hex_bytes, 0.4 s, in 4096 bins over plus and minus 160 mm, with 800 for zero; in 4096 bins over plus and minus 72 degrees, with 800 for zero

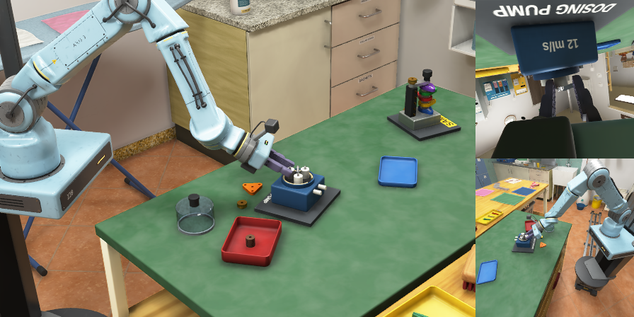R 70 834 1455, 84 51 -17, 19 0 98, 25. Base. Camera 920, -2 48 88, 100 5 0

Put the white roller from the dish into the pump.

80B8037FB8008008008A8800800800
